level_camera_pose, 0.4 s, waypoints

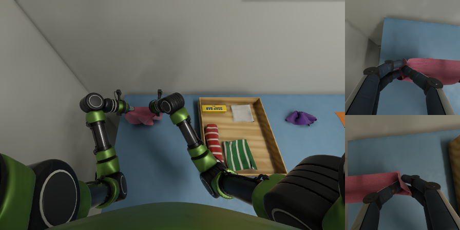R -67 688 425, 1 90 43, 100 -1 0, 0, tips 0 -6 143, 12 6 145, -12 5 145. L -253 689 425, 2 91 42, 100 -1 -1, 0, tips 0 6 143, 12 -7 145, -12 -7 145. Base. Head 0 60. Camera 878, 0 87 49, 100 0 0
R483672356501590543600499500000t500500500i500500500m500500500 L437672356502591542600499499000t500500500i500500500m500500500 B500500500 E500500

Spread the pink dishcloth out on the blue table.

R483660356501590543600499500000t500508496i500494497m500495498 L437660356501591542600499499000t500495498i500503499m500503499
